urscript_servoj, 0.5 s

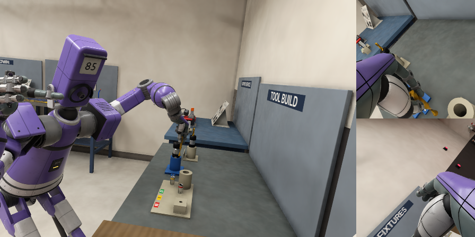R joints 76 47 21 142 29 -86 104, 458 -336 495, 91 39 10, 35 -89 28, 96, tips 15 -12 123, 21 106 124, 4 106 125, -13 107 122. L joints 5 128 37 111 -88 103 -55, 458 368 242, 0 0 -100, -6 -100 0, 1, tips 15 -39 124, 23 -58 126, 6 -51 125, -10 -43 55. Torso joints 330. Base. Camera 915 -634 550, -43 89 -18, 89 45 10
servoj([1.3282, 0.8198, 0.3624, 2.4833, 0.4998, -1.5038, 1.8203]) # right
rq_move(0) # right
set_thumb([0.015, -0.012, 0.123]) # right
set_index([0.021, 0.106, 0.124]) # right
set_middle([0.004, 0.106, 0.125]) # right
set_ring([-0.013, 0.107, 0.122]) # right
servoj([0.0868, 2.2308, 0.6491, 1.9340, -1.5345, 1.8033, -0.9614]) # left
rq_move(252) # left
set_thumb([0.015, -0.039, 0.124]) # left
set_index([0.023, -0.058, 0.126]) # left
set_middle([0.006, -0.051, 0.125]) # left
set_ring([-0.010, -0.043, 0.055]) # left
set_torso([0.330])
set_base([0.000, 0.000, 0.0000])

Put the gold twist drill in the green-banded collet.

servoj([1.3316, 0.8214, 0.3601, 2.4829, 0.4996, -1.5064, 1.8217]) # right
servoj([0.4670, 2.2632, 0.1656, 1.8497, -1.4403, 1.7662, -1.0241]) # left
rq_move(255) # left
set_thumb([0.015, -0.047, 0.121]) # left
set_index([0.022, -0.050, 0.123]) # left
set_middle([0.006, -0.051, 0.124]) # left
